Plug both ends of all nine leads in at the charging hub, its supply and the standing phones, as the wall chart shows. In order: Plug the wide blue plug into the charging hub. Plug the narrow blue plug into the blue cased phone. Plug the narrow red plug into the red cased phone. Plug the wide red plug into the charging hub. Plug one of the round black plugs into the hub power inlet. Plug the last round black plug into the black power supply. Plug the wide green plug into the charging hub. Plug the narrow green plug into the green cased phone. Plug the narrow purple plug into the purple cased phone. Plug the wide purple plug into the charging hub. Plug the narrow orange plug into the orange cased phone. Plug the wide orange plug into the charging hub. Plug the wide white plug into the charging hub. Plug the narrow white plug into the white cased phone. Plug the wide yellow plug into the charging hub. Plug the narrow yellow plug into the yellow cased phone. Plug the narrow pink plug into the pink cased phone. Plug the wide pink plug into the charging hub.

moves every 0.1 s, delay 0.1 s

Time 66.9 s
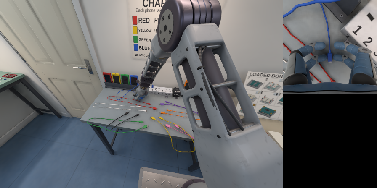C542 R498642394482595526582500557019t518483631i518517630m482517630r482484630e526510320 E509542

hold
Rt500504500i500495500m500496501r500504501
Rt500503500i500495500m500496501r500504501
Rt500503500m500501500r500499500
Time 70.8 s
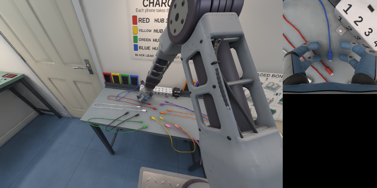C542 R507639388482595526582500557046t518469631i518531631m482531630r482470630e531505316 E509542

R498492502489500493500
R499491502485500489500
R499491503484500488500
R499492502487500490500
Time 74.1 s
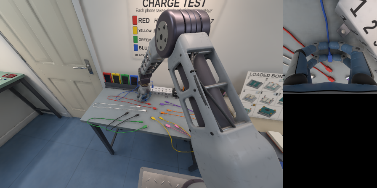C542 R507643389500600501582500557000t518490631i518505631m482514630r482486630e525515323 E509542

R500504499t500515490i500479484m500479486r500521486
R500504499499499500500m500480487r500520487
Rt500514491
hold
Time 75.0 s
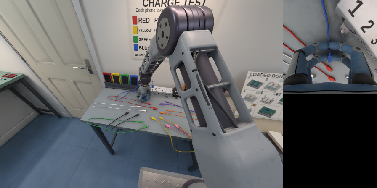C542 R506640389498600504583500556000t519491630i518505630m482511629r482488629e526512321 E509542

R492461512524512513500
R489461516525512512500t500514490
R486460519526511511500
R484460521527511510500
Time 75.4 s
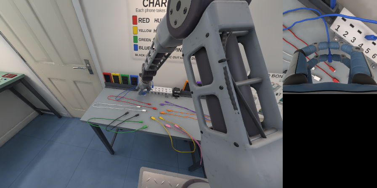C542 R503625395485593535590498543000t519491630i518505630m482512629r482488630e529499310 E509542

R482459522528511509500
R481460524528511508500m500479487
R480462524528511507500
R481464524528511507500
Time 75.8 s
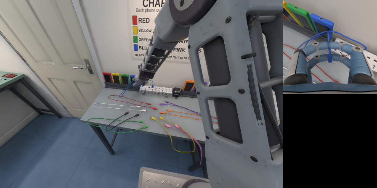C542 R496608405483571569596497527000t519491630i518505630m482512629r482488630e527494303 E509542

R481468523528512506500t500515490
R483473523527513505500
R484480521527514503500
R488486519526515502500m500479486
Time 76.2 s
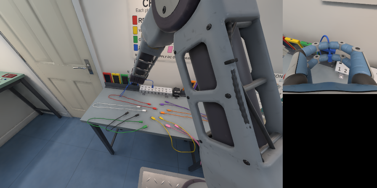C542 R488593416494535594600498507000t519491630i518505631m482511630r482488630e516499305 E509542

R491494516524514501500i500477483r500522486
R494499512521513501500
R496504508516511500500
R498505505511508500500
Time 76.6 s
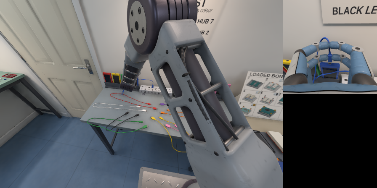C542 R486589422510508599600500490000t519491631i518505631m482511630r482488630e508509311 E509542

R500505503506504500500i500477482
R500505502
R500504501
R500503500
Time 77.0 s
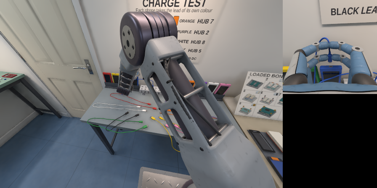C542 R486591423517497599599501483000t519491631i518505631m482511630r482488630e503516314 E509542

R500502500
R500502500
hold
R500501500
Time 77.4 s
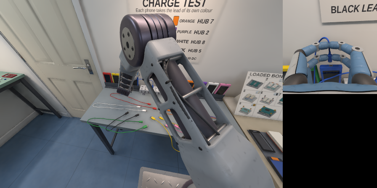C542 R486592423517497599599501483000t519491631i518505631m482511630r482488630e503517315 E509542

hold
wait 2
R500501500
R501504500501500499500
R501506500
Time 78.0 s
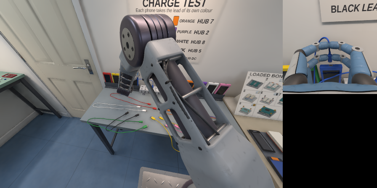C542 R486592423517497599599501483000t519491631i518505631m482511630r482488630e503517315 E509542

R501507500
R500505500
R500506500
R500506500
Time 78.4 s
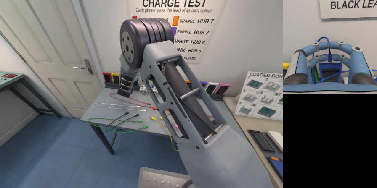C542 R486594423517496598599500483000t519491631i518505631m482511630r482488630e502519316 E509542

R500507500
R500508500500500500500
R500510500
R500511500
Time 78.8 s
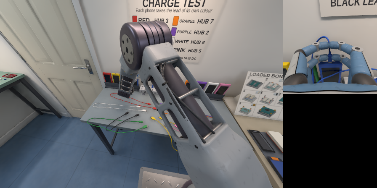C542 R486596423517496598599501483000t519491631i518505631m482511630r482488630e502520317 E509542

R500513500
R500513499
R500514499
R500515499
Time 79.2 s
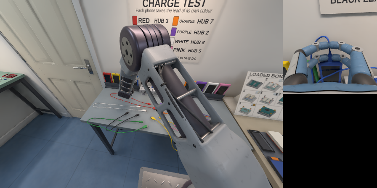C542 R486597424517495598599501483000t519491631i518505631m482512630r482488630e502522318 E509542

R500500501500500500500
R500499500499500500500t500515489
hold
hold
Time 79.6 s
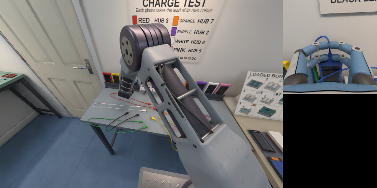C542 R486597423517496598599501483000t519491631i518505631m482512630r482488630e502521317 E509542

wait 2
R500501499r500521486
R500500498t500507493i500488489m500487491r500513491
Rt500491498i500509497m500505498r500495498
R500499497t500480500i500524499m500518500r500483500
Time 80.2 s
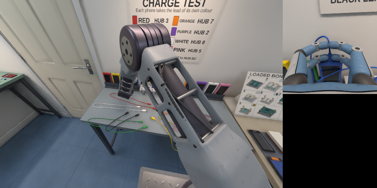C542 R486597423517496598599501483000t519491631i518505631m482512630r482488630e502521317 E509542

R499499493t500477502i500528500m500521501r500480501
R498498488499500499500t500484503i500522502m500518502r500483502
R499499483497498498500i500510501m500508501r500492501
R501498481493496497500i500502500m500502500r500498500
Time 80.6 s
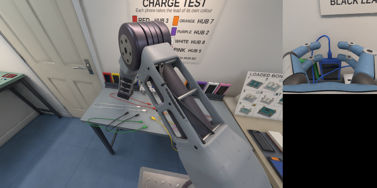C542 R485597420517497599599500483046t519469632i518530630m482531631r482470631e501518315 E509542

R505500483485492494500
R510503486478489492500t500501499
R515508487475487490500
R517512487474486489500
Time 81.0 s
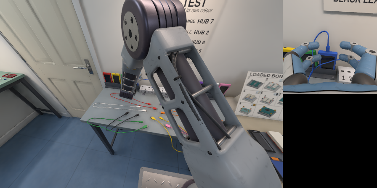C542 R487598414507514599599491494047t519468632i518531630m482531631r482469630e507508310 E509542

R520515485474485489500
R522516482474485489500
R523520479475485489500
R522521477475484489500
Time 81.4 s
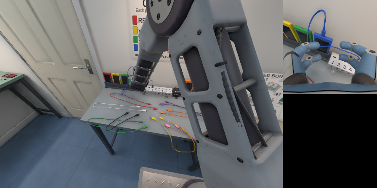C542 R494604407493547588596478519046t519469631i518531630m482531630r482469630e520497304 E509542

R522522474475484489500
R521522473475483489500
R519523472476483489500
R518523472476482489500
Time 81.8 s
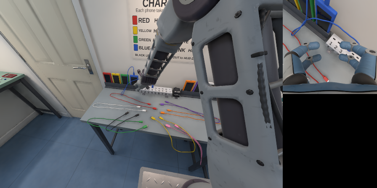C542 R503614396486575565584475548046t519469631i518531630m482531630r482469630e529492302 E509542

R514521472476482489500
R512521473477481490500
R510520476477481489500
R506520480478481490500
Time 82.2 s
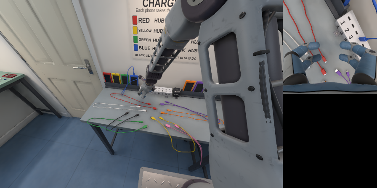C542 R509623384486593533565483574046t519469631i518531630m482531630r482469630e533493304 E509542

R503517485480482491500
R501514489483483492500
R500510494487487493500
R499508497491491495500
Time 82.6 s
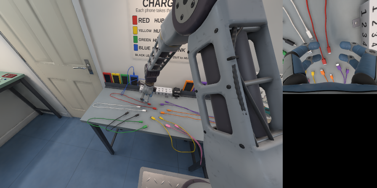C542 R511630376494600504542499591046t519469631i518531630m482531630r482469630e531499311 E509542

R499505499
R499504500
R500502501500500500500
R500502501
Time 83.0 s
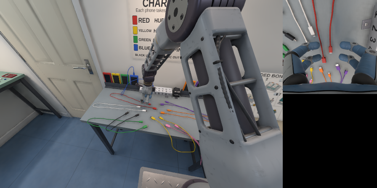C542 R511633375498600496535505594046t519469631i518531630m482531630r482469630e529503314 E509542

R500501500
hold
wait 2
R500506500500499500500t500502499i500497500m500497500r500503500
R500512499t500503499i500495500m500495500r500505500
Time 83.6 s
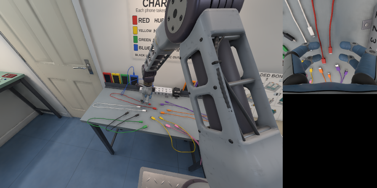C542 R511633375498600495535505594046t519469631i518531630m482531630r482469630e529503314 E509542

R499516499500498500500t500503500
R499515499t500506500i500495500m500495500r500505500
R499514500i500495500m500495500r500505500
R500513500500499500500i500495500m500495500r500505500
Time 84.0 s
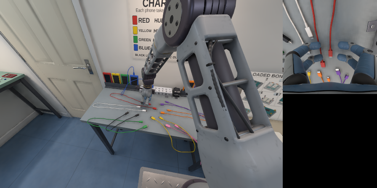C542 R511639375498600495533505594038t519473631i518526630m482527630r482474630e528506317 E509542

R500512500t500502500i500495500m500495500r500505500
R500509500t500502500i500495500m500495500r500505500
R500506500t500503500i500495500m500495500r500505500
Rt500503500i500496500m500496500r500505500
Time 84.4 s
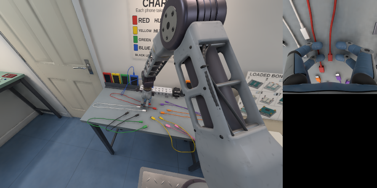C542 R511643375498600495532505595028t519477630i518521630m482521630r482479630e527509319 E509542

R500504499t500504500i500496501m500496501r500505500
Rt500504500i500496501m500496501r500505500
Rt500504500i500496501m500496501r500505500
Rt500504500i500496501m500496501r500505500
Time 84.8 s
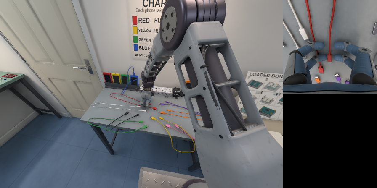C542 R511643375498600496532504595019t519481631i518516630m482517629r482485630e527509319 E509542

Rt500504500i500496501m500496501r500505500
Rt500504500i500496501m500501501r500500501
Rt500504500i500496501r500499500
Rt500504500i500496501
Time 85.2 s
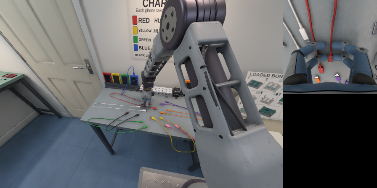C542 R511643375499600496532504595010t519486631i518512630m482514630r482488631e527509319 E509542

Rt500504500i500496501
Rt500504500i500496501
Rt500504500i500496501
Rt500504500i500496501
